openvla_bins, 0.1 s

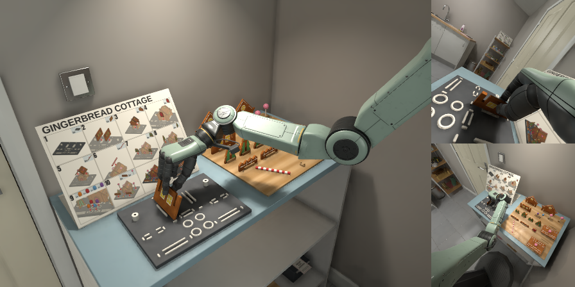R -133 130 895, -33 92 21, -80 -16 -58, 0, tips 20 45 149, 22 65 151, 8 54 76, -14 52 68. Camera 631, -4 -87 -50

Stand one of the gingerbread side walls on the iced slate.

127 128 127 134 131 123 0 128 128 128 128 128 128 128 128 128 128 128 128
